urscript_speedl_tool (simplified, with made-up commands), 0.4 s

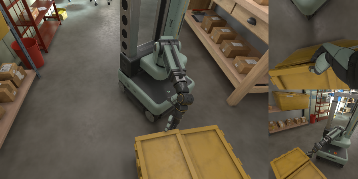R 248 862 441, -53 45 -72, 33 89 32, 17, tips 15 30 124, 20 62 125, 4 63 126, -13 63 123. Camera 1179, 4 74 67, 100 -5 0

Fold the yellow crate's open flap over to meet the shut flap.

speedl(in_tool([0.044, 0.008, -0.038, 0.00, 0.27, 0.11]), a=5)
rq_move(125)
set_thumb([0.000, -0.039, 0.003])
set_index([0.000, 0.043, 0.000])
set_middle([0.000, 0.045, 0.000])
set_ring([0.002, 0.046, -0.003])
